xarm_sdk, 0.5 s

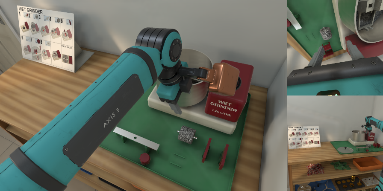R 710 37 204, 26 -15 -95, 94 24 22, 66. Base. Camera 383 -163 667, 43 50 -75, 67 -74 -10
arm.set_servo_cartesian([710.2, 37.0, 204.4, 167.0, 12.0, 101.6])
arm.set_gripper_position(512)
base.move(0.0, 0.0, 0.0)

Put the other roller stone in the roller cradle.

arm.set_servo_cartesian([684.9, 11.8, 104.5, 161.4, 14.9, 99.9])
base.move(-0.1, 0.0, 0.0)
